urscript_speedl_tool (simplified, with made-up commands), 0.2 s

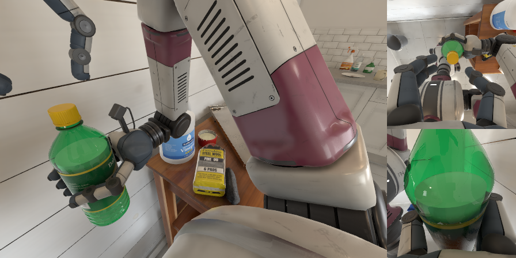R -195 219 162, -61 9 -79, -79 1 61, 32, tips 0 -26 143, 23 23 145, 0 24 145, -23 25 145. L -173 42 185, 0 100 0, 71 0 70, 55, tips 0 37 145, 23 -36 146, 0 -36 146, -23 -103 129. Camera 465, 0 54 84, 100 0 0

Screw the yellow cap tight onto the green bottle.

right: speedl(in_tool([0.000, 0.000, 0.000, 0.00, 0.00, 0.00]), a=5)
right: rq_move(219)
right: set_thumb([0.000, 0.000, 0.000])
right: set_index([0.000, 0.000, 0.000])
right: set_middle([0.000, 0.000, 0.000])
right: set_ring([0.000, 0.000, 0.000])
left: speedl(in_tool([0.000, 0.000, 0.000, 0.00, 0.00, 0.00]), a=5)
left: rq_move(143)
left: set_thumb([0.000, 0.000, 0.000])
left: set_index([0.000, 0.000, 0.000])
left: set_middle([0.000, 0.000, 0.000])
left: set_ring([0.000, 0.000, 0.000])
